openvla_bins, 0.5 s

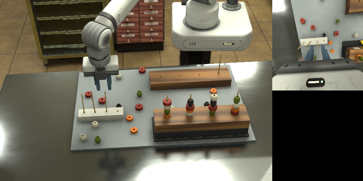R -108 -15 1359, 4 66 75, 100 -6 0, 26. Camera 1930, -4 -76 -65

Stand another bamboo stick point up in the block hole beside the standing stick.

130 142 139 130 125 131 60
